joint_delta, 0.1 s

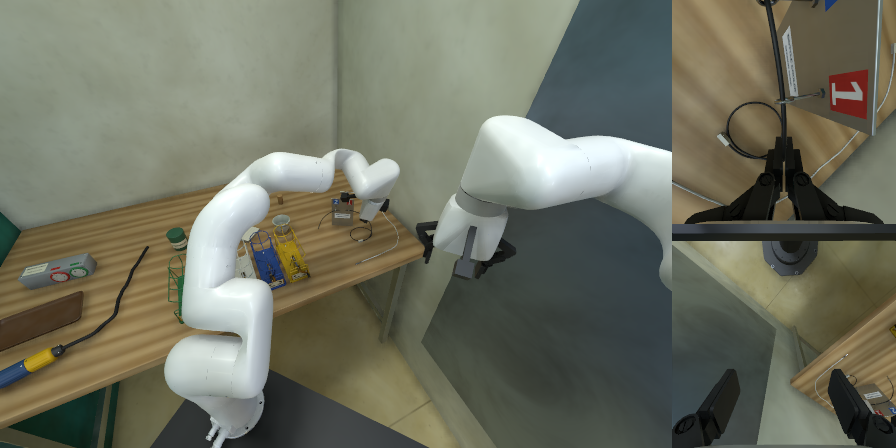R joints 31 -9 9 104 1 85 -140, 389 -48 302, 0 0 -100, 0 100 0, 89. L joints -18 46 47 83 -58 64 144, 720 229 79, 25 26 -93, 94 15 30, 2. Camera -24 33 714, 69 29 -66, 39 -92 0

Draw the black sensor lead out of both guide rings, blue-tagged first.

L451466554535555470441498
